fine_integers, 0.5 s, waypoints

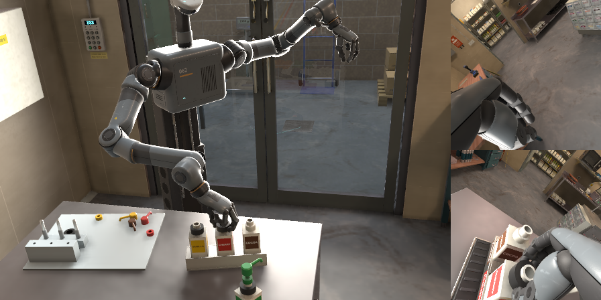R 631 -257 1025, -1 1 -100, 83 56 0, 36, tips 16 21 123, 26 73 125, 6 73 124, -13 40 62. L 426 538 1380, 0 0 -100, -90 -44 0, 5, tips 17 -36 124, 24 -57 125, 6 -57 125, -13 -40 67. Base. Camera 1709 -929 1906, -76 49 -43, 57 82 -7
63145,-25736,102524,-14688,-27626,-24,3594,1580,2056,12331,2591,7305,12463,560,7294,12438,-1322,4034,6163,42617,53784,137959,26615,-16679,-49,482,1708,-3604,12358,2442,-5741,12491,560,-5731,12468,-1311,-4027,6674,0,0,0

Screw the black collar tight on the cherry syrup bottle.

63319,-25654,102385,-26483,-16814,-137,2140,1922,4741,11621,2494,5840,12158,560,5922,12033,-1324,4134,5779,42664,53808,137913,26630,-16673,-80,488,1718,-3605,12362,2435,-5695,12482,560,-5767,12488,-1309,-4058,6703,-3,0,5
